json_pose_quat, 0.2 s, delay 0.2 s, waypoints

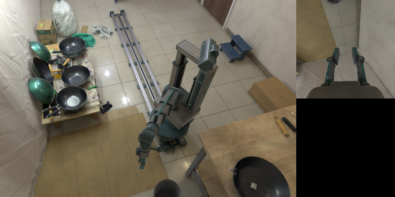R 691 327 583, 32 19 -93, 46 83 33, 37. Base. Camera 997 644 1827, -43 -43 -79, -75 66 5
{"arm": {"position": [0.691, 0.327, 0.583], "rotation": [0.134, 0.262, 0.946, 0.136], "gripper": 0.037}, "base": [0.000, 0.000, 0.000]}

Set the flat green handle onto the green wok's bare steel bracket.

{"arm": {"position": [0.728, 0.224, 0.560], "rotation": [0.147, 0.341, 0.920, 0.122]}}
